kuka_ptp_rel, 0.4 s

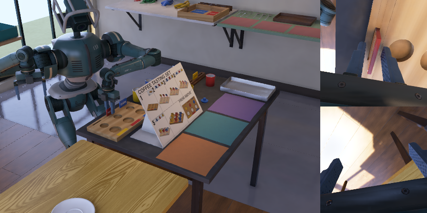R joints 127 88 -94 125 -69 116 -123, 284 -374 213, -1 -1 -100, 25 97 -1, 110. L joints 92 15 -94 106 90 -87 22, 368 -7 47, 0 1 -100, 93 36 0, 26. Torso joints 244. Base. Camera 1945 -839 1007, -71 52 -47, 59 80 0

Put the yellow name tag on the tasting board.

R: PTP_REL {A1 0.48, A2 -0.25, A3 -0.13, A4 -0.20, A5 0.28, A6 0.24, A7 0.15}
L: PTP_REL {A1 5.66, A2 2.28, A3 3.81, A4 1.33, A5 6.71, A6 -3.63, A7 -0.88}
SET_torso({t1 -2.0})
